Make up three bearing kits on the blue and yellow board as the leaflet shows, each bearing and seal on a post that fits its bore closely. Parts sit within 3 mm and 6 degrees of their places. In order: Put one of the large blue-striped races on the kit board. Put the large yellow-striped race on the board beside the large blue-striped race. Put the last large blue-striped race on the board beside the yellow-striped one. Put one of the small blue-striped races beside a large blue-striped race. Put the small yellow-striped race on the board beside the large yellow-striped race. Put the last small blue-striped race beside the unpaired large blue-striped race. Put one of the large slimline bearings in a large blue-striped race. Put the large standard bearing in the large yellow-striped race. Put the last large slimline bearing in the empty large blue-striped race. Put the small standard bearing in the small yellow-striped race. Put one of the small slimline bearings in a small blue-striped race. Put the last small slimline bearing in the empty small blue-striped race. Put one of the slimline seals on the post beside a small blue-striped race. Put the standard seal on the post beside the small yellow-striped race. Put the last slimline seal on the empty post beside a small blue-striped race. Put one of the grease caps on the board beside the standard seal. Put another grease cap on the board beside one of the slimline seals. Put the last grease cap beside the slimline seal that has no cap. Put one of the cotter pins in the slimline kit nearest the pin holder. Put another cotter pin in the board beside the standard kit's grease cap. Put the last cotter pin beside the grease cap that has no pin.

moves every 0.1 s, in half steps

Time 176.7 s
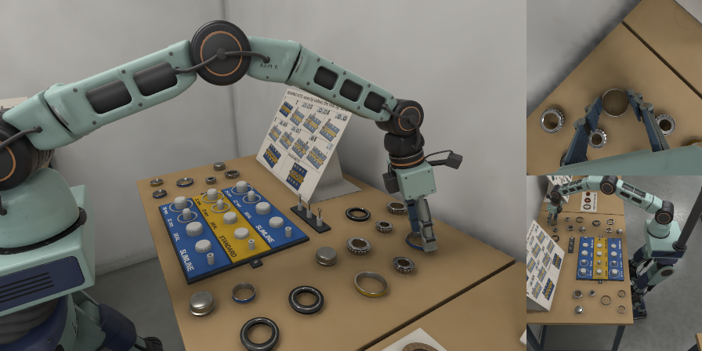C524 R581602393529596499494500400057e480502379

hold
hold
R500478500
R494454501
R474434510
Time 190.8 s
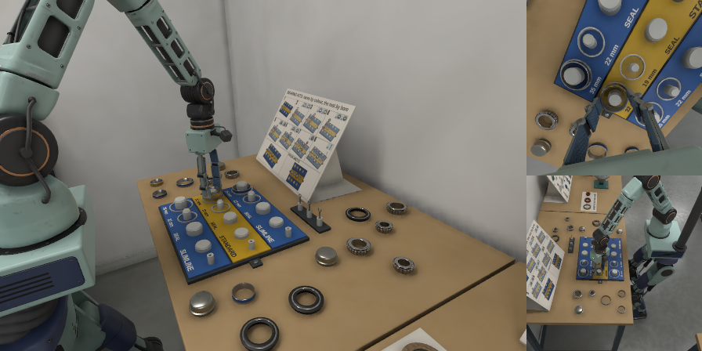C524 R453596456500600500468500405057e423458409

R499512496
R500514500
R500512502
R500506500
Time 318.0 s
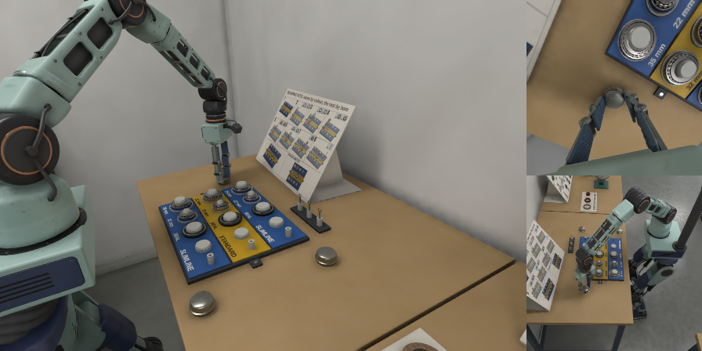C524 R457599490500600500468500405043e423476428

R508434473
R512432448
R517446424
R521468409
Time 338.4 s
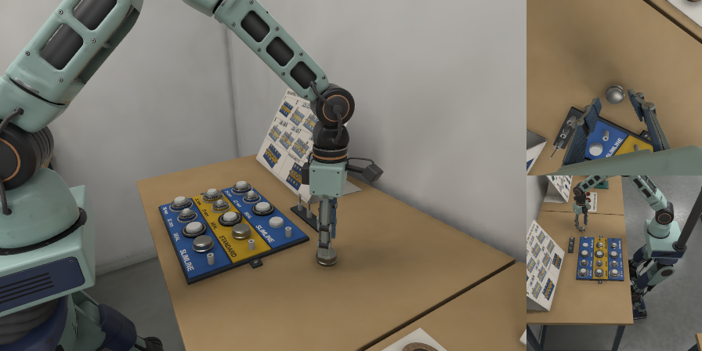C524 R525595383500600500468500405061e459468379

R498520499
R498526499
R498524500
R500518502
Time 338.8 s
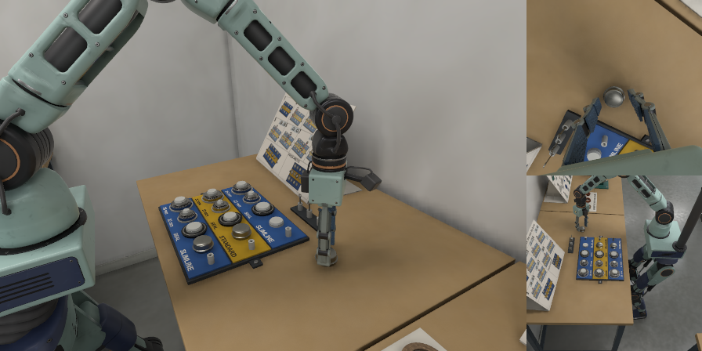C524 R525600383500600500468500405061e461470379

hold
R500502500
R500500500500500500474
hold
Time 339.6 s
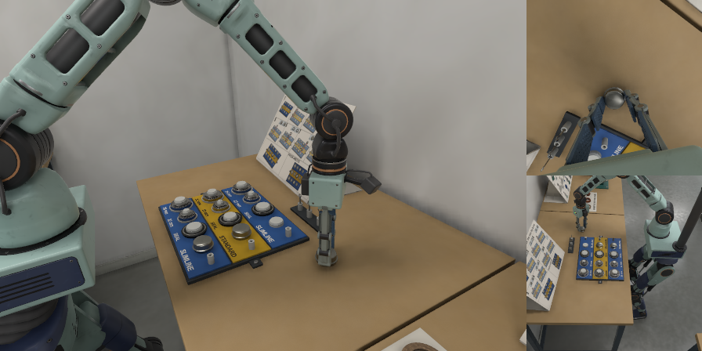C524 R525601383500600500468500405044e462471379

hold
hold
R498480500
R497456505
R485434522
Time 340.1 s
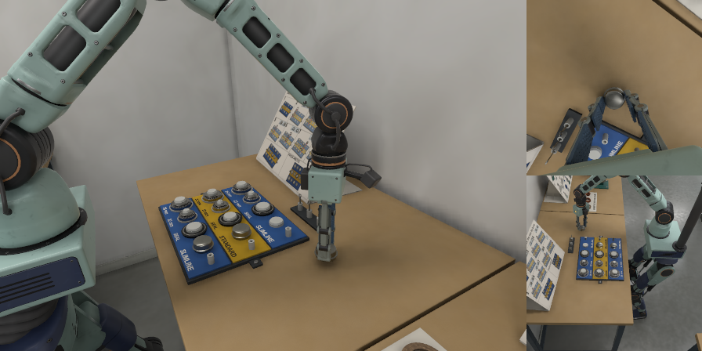C524 R525598383500600500468500405044e459468379

R468430540
R454444558
R443466573
R439488580
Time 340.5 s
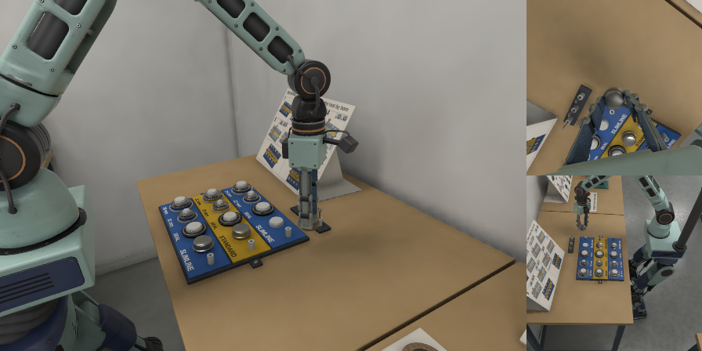C524 R516584395500600500468500405044e448459383

R437500581
R438512578500500500500
R443524573
R463532550
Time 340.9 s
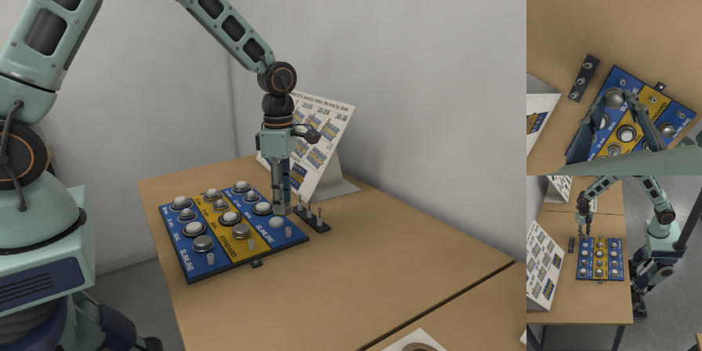C524 R502587412501600499468500405044e441457390

R481534525
R493524506
R498512500
R500506500
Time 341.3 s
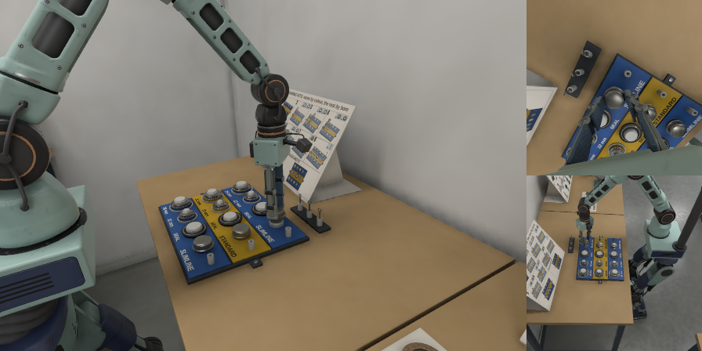C524 R500592416500600500468500405044e442459393

hold
hold
hold
hold
R500504500
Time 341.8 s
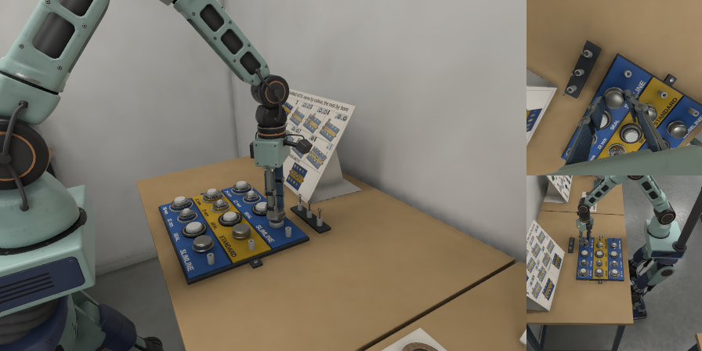C524 R500592416500600500468500405044e443459393

R500508502
R500516502
R500520500
R500518500
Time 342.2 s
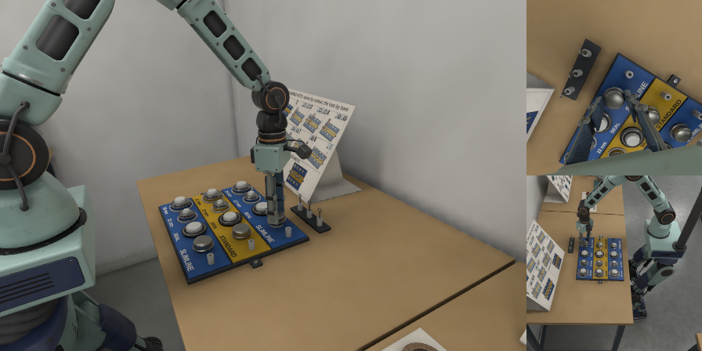C524 R500595416500600500468500405044e444461394

R498512500
R500506500
R500502500
hold
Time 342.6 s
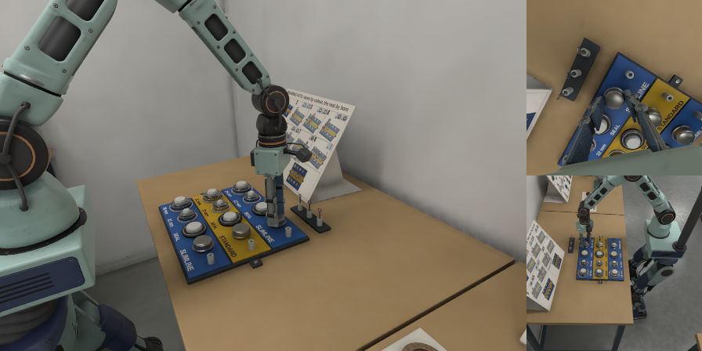C524 R500597416500600500468500405044e445462394

hold
R500500500500500500510
hold
hold
hold
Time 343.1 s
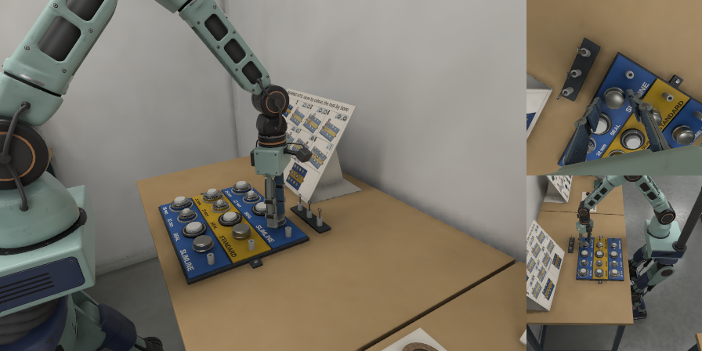C524 R500597416500600500468500405055e445462394

R500488500500502500500
R502464501500504500500
R520448508500510500500
R549444515500520500500
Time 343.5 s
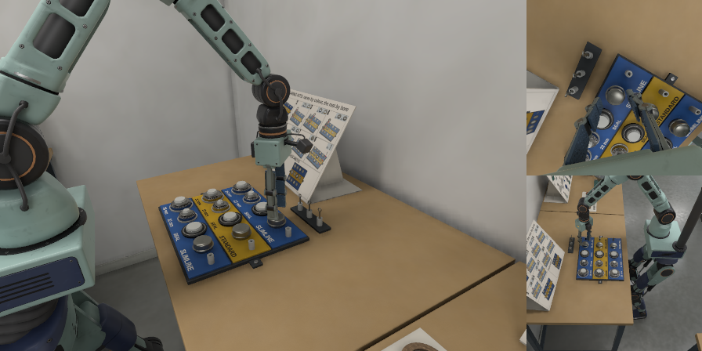C524 R501590417501600500464500407055e443460393

R574460526500528500467
R590482532500530500500
R585500529500524500500
R560510519500512500500
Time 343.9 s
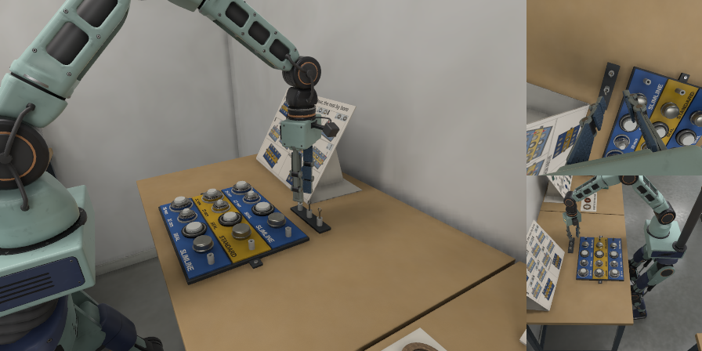C524 R519585423500600500446500416034e450467398

R533512509
R513510503
R502506501
R498504500
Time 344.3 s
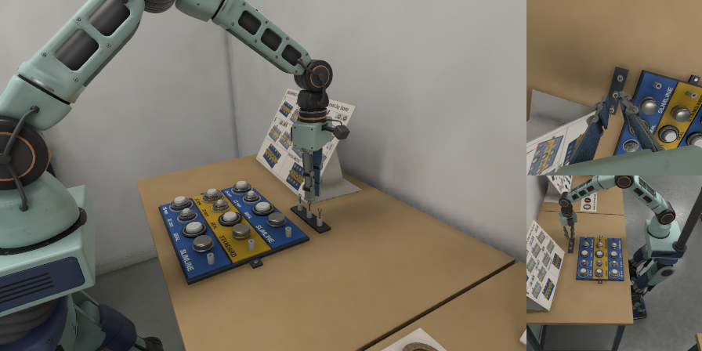C524 R523587424500600500445500417022e453471399

hold
hold
hold
hold
R500510500
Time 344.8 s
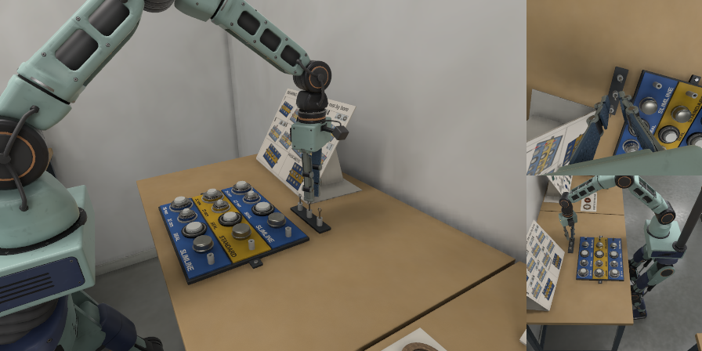C524 R523587424500600500445500417022e453471399

R498518499
R498522499
R500520500
R500514502
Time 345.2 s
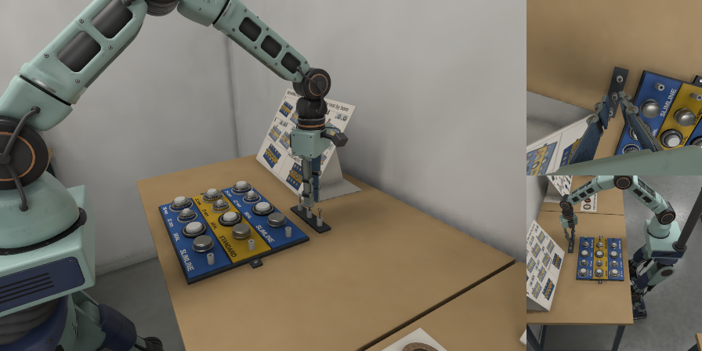C524 R523592424500600500445500417022e454473400

R500506500
R500502500
hold
R500500500500500500478
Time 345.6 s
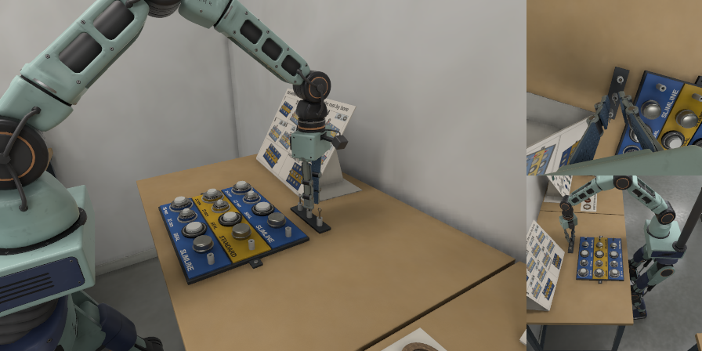C524 R523593424500600500445500417022e454473400

R500500500
hold
hold
hold
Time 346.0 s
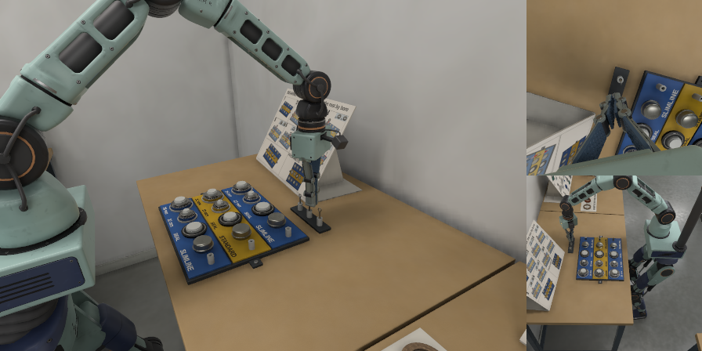C524 R523593424500600500445500417002e454473400

hold
hold
hold
R500480500
R498458499500504500500
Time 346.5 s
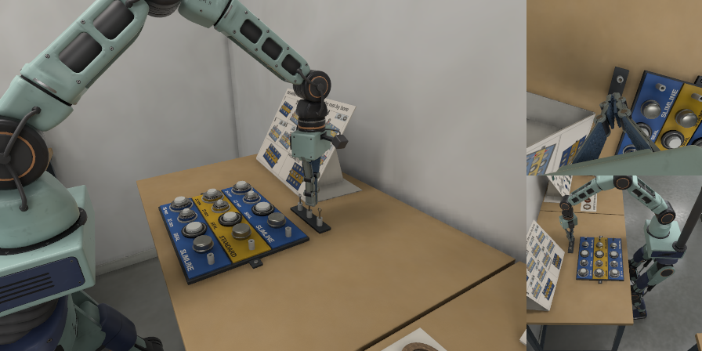C524 R523591424500600500445500417001e454472400

R491440488500514500500
R481434474500526500500
R474450461500532502500
R468472452500534502500
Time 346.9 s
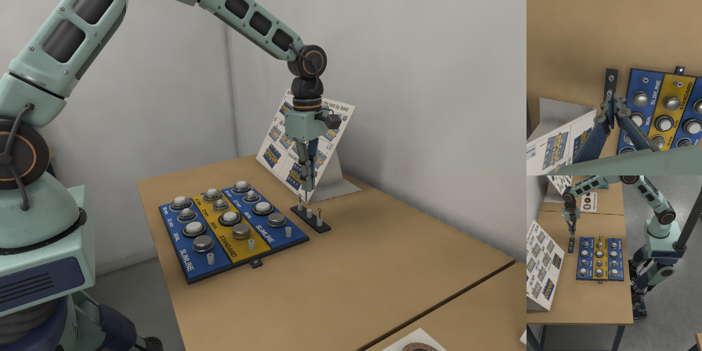C524 R519579419501600500431501427001e447464396

R465490449499534502500
R462498445498534500500
R460508444500534500500
R462516443500530500500
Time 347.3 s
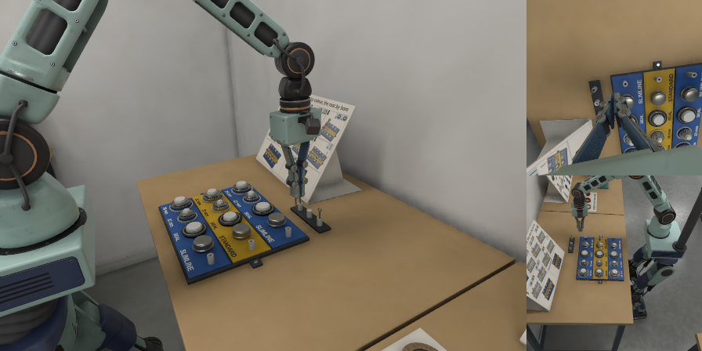C524 R511578407500600500415501447001e441458392

R473526457498520500500
R486530477498510500500
R494524493
R498514499
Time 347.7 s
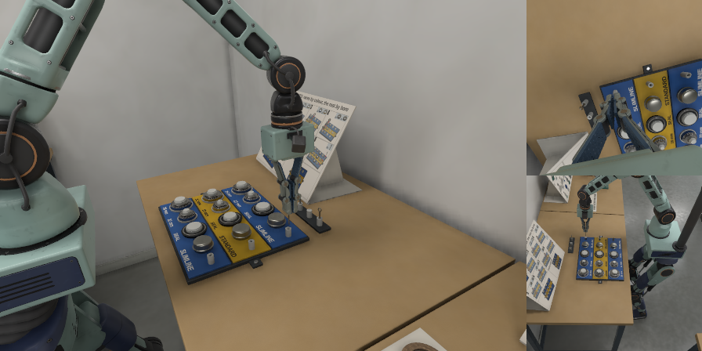C524 R507584401500600500410500456001e440457391

hold
R500502500
hold
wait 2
R500504502
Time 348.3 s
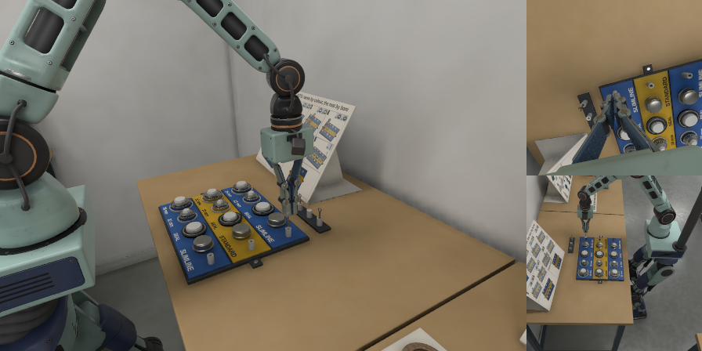C524 R507584401500600500410500456001e441457391

R499508504
R499510504
R499514502
R500520500
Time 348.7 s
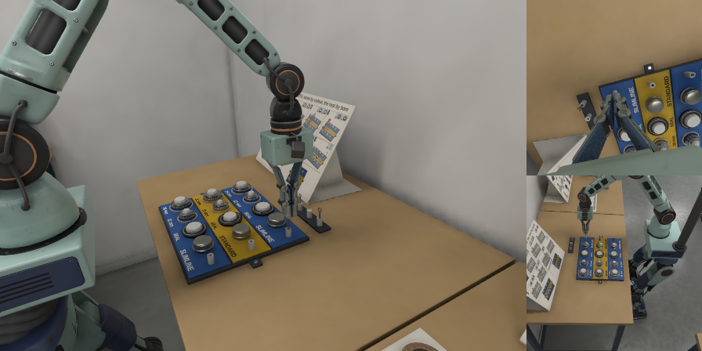C524 R507587401500600500410500456001e442458392

R500524498
R500520500
R500512500
R500506500
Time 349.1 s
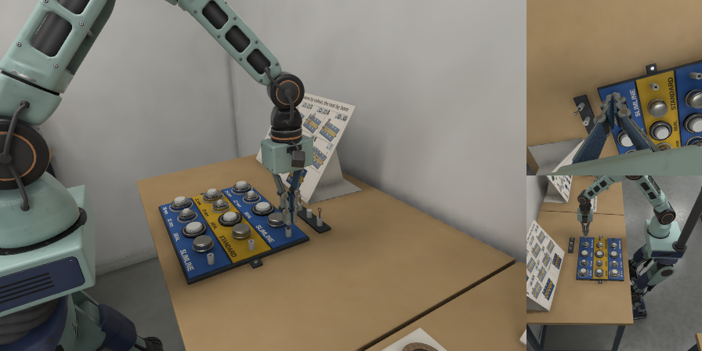C524 R507591401500600500410500456001e444460393

hold
hold
hold
R500500500500500500516
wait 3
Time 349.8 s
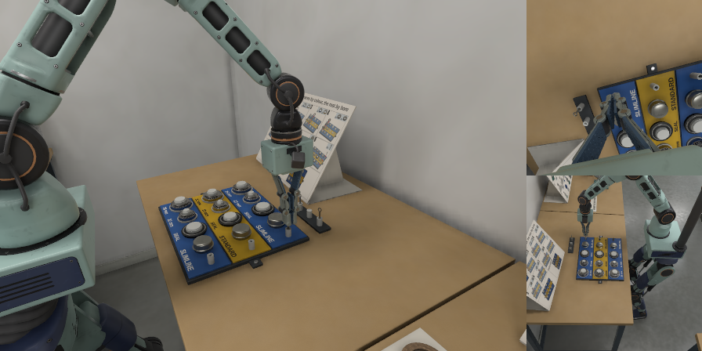C524 R507591401500600500410500456001e444460393

hold
hold
hold
hold
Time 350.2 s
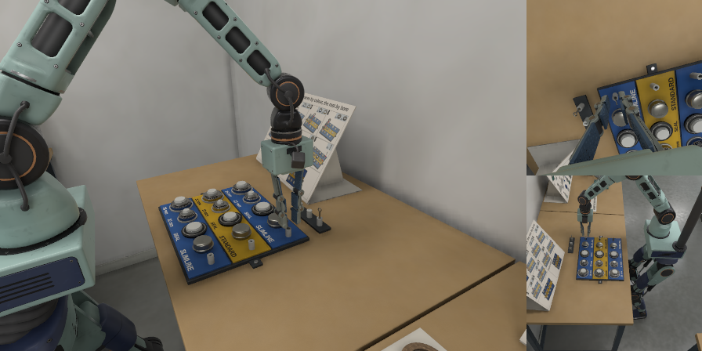C524 R507591401500600500410500456022e444460393

R502490501
R505474503500498500500
R522468513500490500500
R550474527500478500500
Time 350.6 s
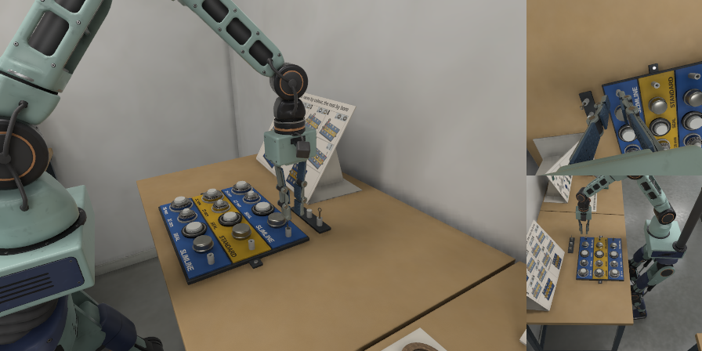C524 R510586403501600500413500451022e443459392

R571488541500472502500
R579498547500470502500
R569504541500474500500
R548508528500486498500
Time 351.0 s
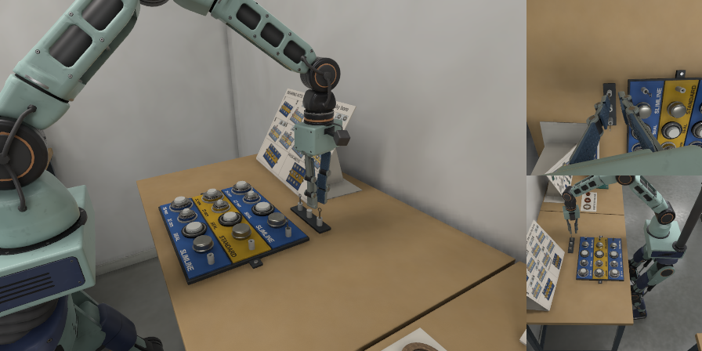C524 R526586412499600499424499435022e453468395

R526510514501496498500
R510510506
hold
R500504500
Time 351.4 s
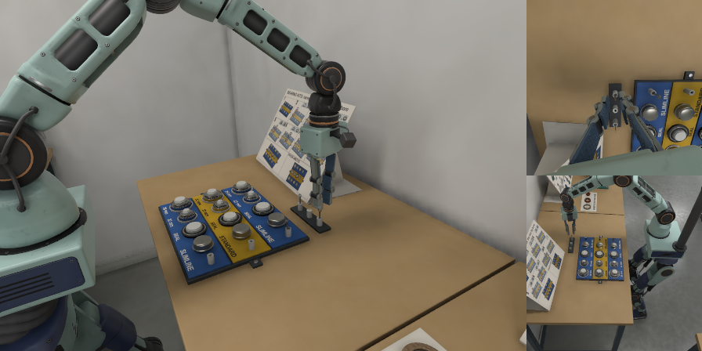C524 R528587413500600500425500434022e455471396

hold
hold
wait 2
R498508500
R498518499
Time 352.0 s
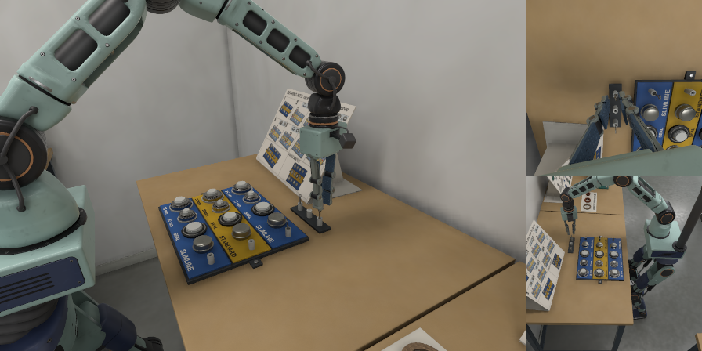C524 R528588413500600500425500434022e455472396

R498522499
R500520500
R500514500
hold
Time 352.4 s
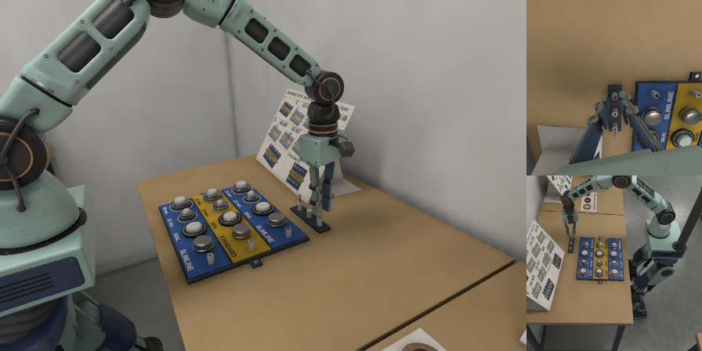C524 R528592413500600500425500434022e457473397

R500502500
R500500500500500500478
hold
hold
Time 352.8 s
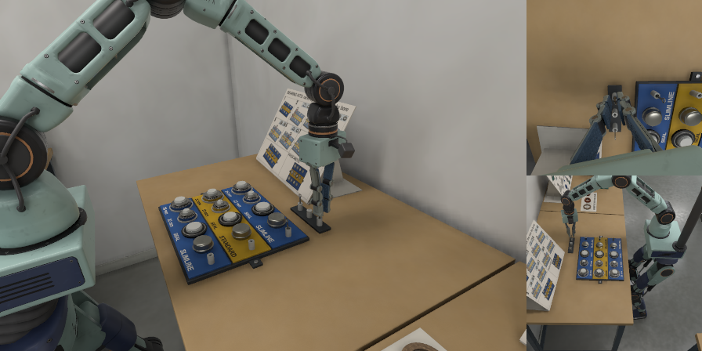C524 R528592413500600500425500434008e457473397

hold
hold
hold
hold
hold
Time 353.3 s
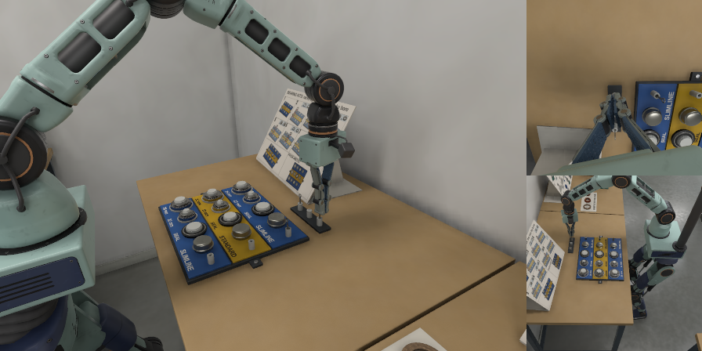C524 R528592413500600500425500434001e457473397

R500482500
R498460499
R484442492500504500500
R467438481500508500500
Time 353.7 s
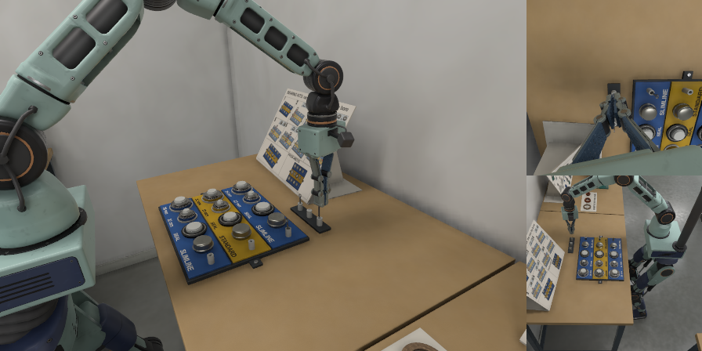C524 R526585412500600500424500435001e453469395

R444450470500512500500
R427470460499514502500
R417484454499516502500
R415494454499516502500
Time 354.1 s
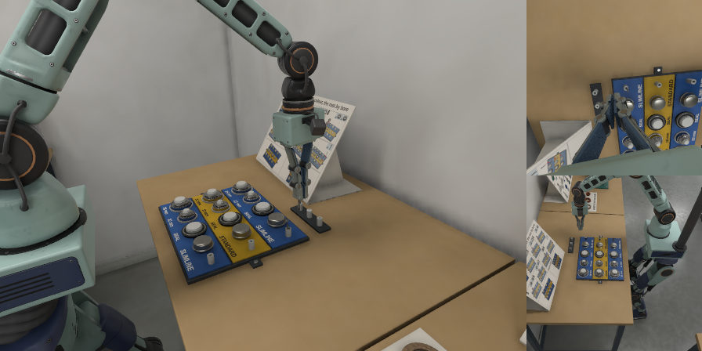C524 R511577404501600500418501443001e441457390

R415500454499516502500
R415504454500516502500
R417512454500514502500
R427518460499510502500
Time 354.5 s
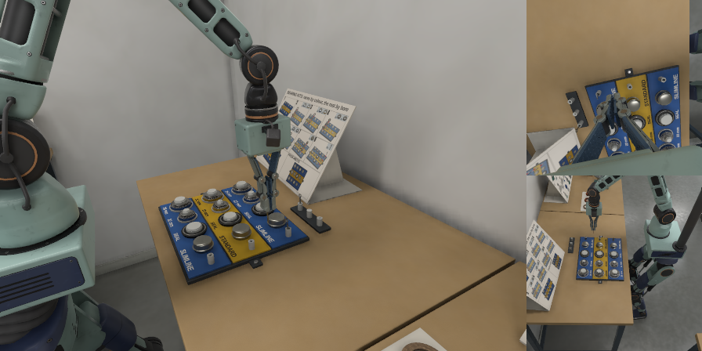C524 R493578394500600501412501453001e429449383

R448524473499506502500
R474526486
R490522494
R498514499
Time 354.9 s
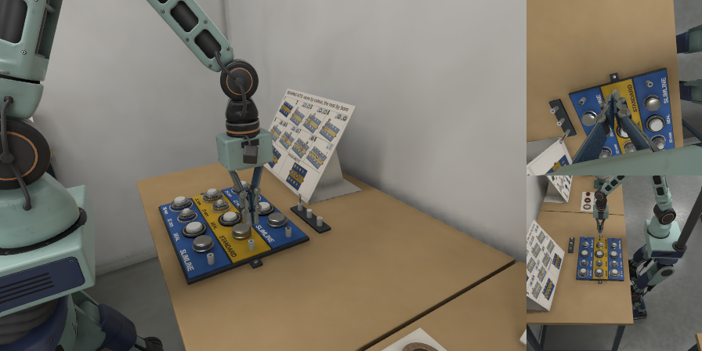C524 R485583390499600500410500455001e428448382

hold
R500502500
hold
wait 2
R500504502
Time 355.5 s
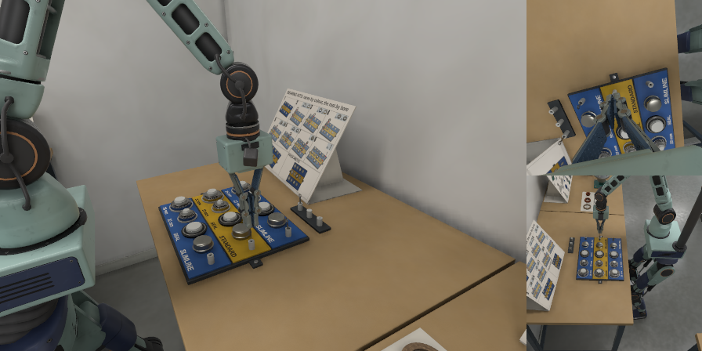C524 R485584390499600500410500455001e428448382

R501508504
R500512502
R500514500
R500520500
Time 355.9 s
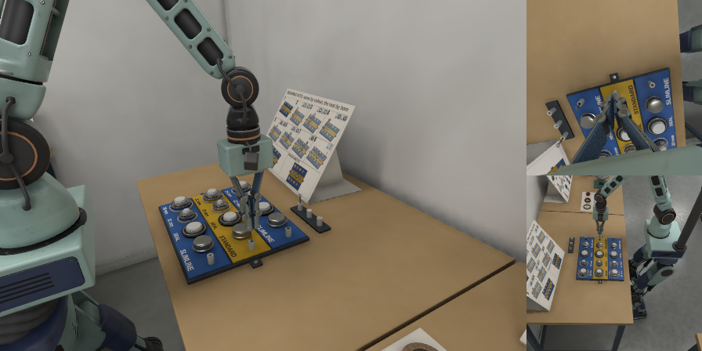C524 R485587391499600500411499455001e430449384

R500524500
R500520500500502498500
R500512500
R500506500
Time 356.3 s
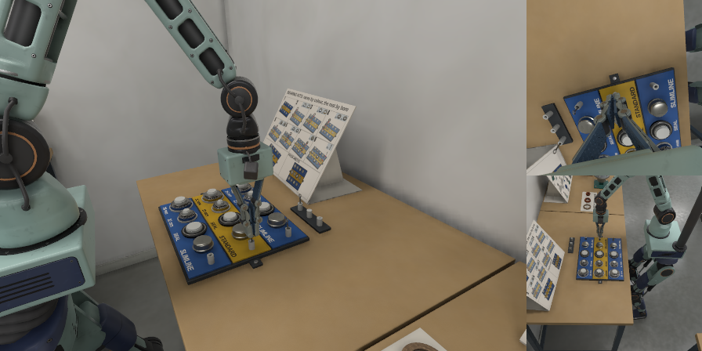C524 R485591391500600500410500456001e433451385

hold
hold
R500500500
R500500500500500500516
hold
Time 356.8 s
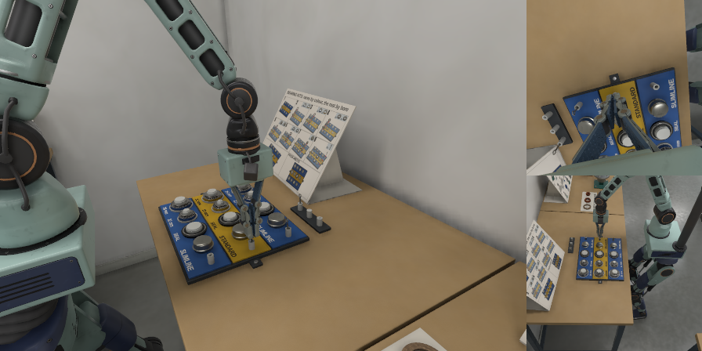C524 R485591391500600500410500456003e433451385

hold
hold
R500498502
R503482505
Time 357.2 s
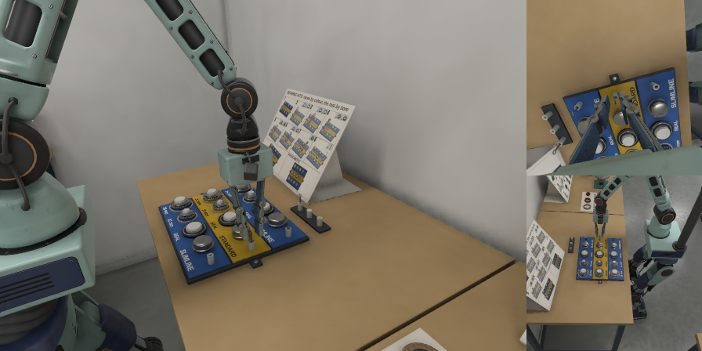C524 R485591391500600500410500456022e433451385

R511468514
R530472540
R551482568
R563492584
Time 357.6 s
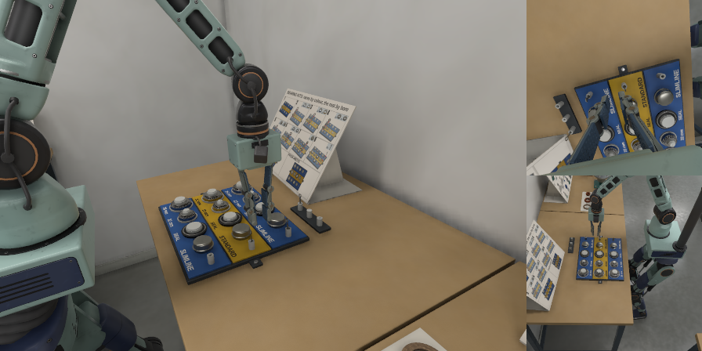C524 R492585399500600500410500456022e432452388

R566496589
R566500587
R566502587
R566502587
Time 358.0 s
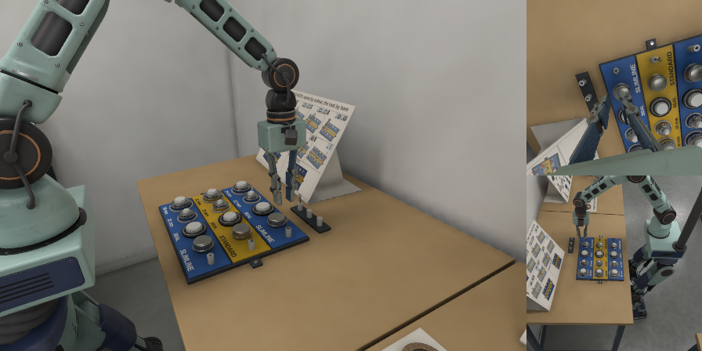C524 R507585419499600499410499456022e441461399

R561504582
R548508565
R530510540
R515508519
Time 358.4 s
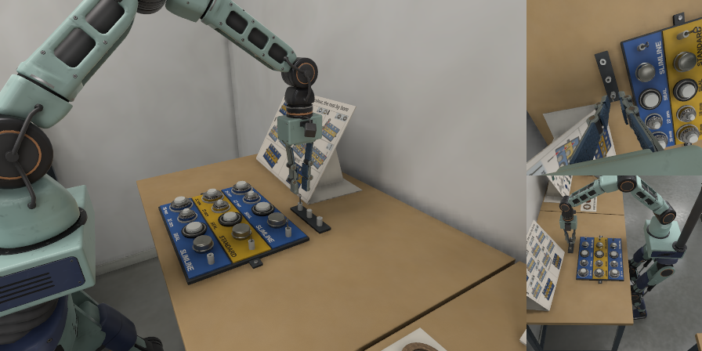C524 R517586433499600499410499456022e447471406

R505508505
hold
R500502498
hold
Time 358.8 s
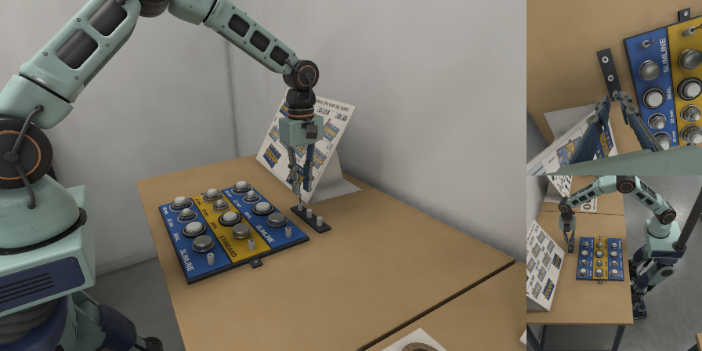C524 R518587433500600500410500456022e448472407

R500500500
hold
hold
R500510498
R498518499
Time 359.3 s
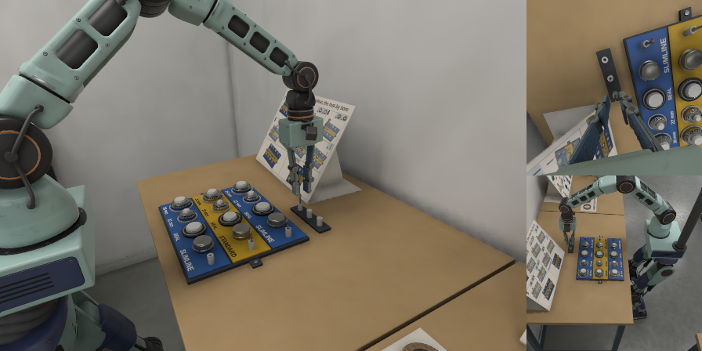C524 R517589433500600500410500456022e448472407

R498522500
R498520500
R500514500
R500508500
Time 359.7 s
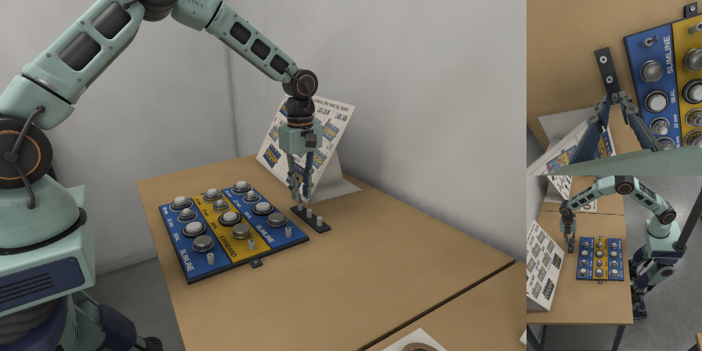C524 R517592433500600500410500456022e449473408

hold
R500500500
R500500500500500500478
hold
hold
